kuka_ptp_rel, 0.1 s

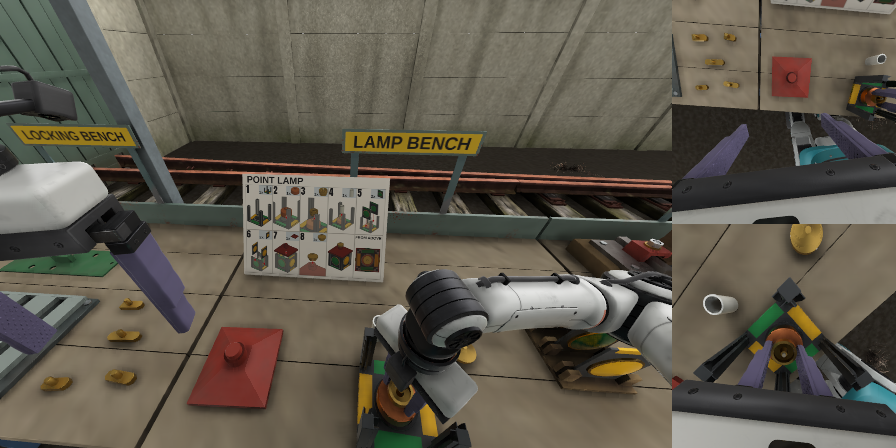R joints 61 43 -74 140 73 -103 159, 271 -144 72, 0 0 -100, -92 -39 0, 42. L joints 123 53 -86 123 124 -103 76, 310 199 315, 0 0 -100, 0 -100 0, 128. Torso joints 377. Base. Head -9 37. Camera 156 -13 540, 79 -12 -61, -15 -99 0

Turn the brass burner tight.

R: PTP_REL {A1 -0.06, A2 0.21, A3 0.10, A4 0.05, A5 0.04, A6 0.20, A7 -0.16}
R: GRIP(56.6)
